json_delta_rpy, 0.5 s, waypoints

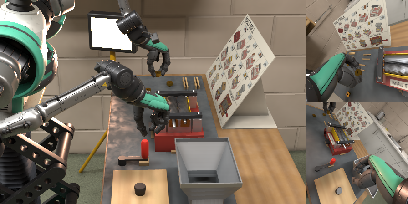R 415 -270 202, 0 0 -100, 82 57 0, 18, tips 15 31 124, 23 63 125, 6 64 125, -10 40 66, -21 39 60. L 454 131 174, 0 0 -100, -79 -61 0, 17, tips 15 -30 124, 24 -61 125, 6 -62 125, -10 -43 56, -22 -42 51. Base. Camera 385 -1299 858, 3 87 -49, 100 -4 0

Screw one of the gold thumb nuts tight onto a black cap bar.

{"right": {"position": {"x": -0.6, "y": 0.1, "z": 0.6}, "rotation": {"roll": 0.1, "pitch": -0.1, "yaw": 0.0}, "grip": 0.18, "thumb": {"thumb_x": 0.0, "thumb_y": 0.6, "thumb_z": 0.0}, "middle": {"middle_x": 0.6, "middle_y": 0.4, "middle_z": 0.1}, "ring": {"ring_x": -0.1, "ring_y": 0.6, "ring_z": -0.9}, "little": {"little_x": -0.5, "little_y": -0.1, "little_z": 0.3}}, "left": {"position": {"x": -0.3, "y": -60.4, "z": -12.3}, "rotation": {"roll": 0.3, "pitch": 0.2, "yaw": 12.3}, "grip": 0.02, "thumb": {"thumb_x": 1.4, "thumb_y": -17.9, "thumb_z": -5.9}, "index": {"index_x": -1.3, "index_y": 8.0, "index_z": -2.8}, "middle": {"middle_x": 0.0, "middle_y": 9.6, "middle_z": -4.0}, "ring": {"ring_x": 0.3, "ring_y": 0.1, "ring_z": 0.2}, "little": {"little_x": 0.5, "little_y": 0.2, "little_z": 0.1}}, "base": {"forward": -0.4, "left": -0.1, "turn_left": 0.0}}
